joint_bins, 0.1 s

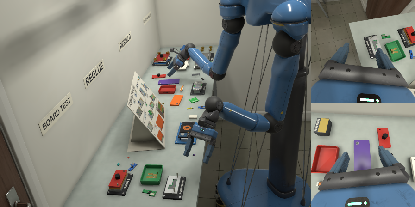R joints 81 19 92 35 -81 119, 288 -748 87, 62 -34 -71, -34 -93 15, 88. L joints -2 2 125 -25 -88 -151, 533 296 141, 58 41 -71, 58 -82 0, 80. Torso joints 635. Base. Camera 899 1255 937, -21 -86 -46, -95 29 -12

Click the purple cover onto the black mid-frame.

128 129 123 129 130 134 239 128 128 128 128 128 128 217 128 128 128 128
